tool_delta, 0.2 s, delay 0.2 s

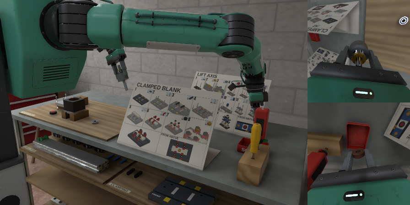R 424 347 958, 14 99 -4, 29 0 96, 34. L -165 213 1256, 31 91 -27, -65 41 64, 56. Base. Camera 490, 0 28 96, 100 0 0

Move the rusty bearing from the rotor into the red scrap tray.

R511498576501496506466 L500499497500500500490 B500500500
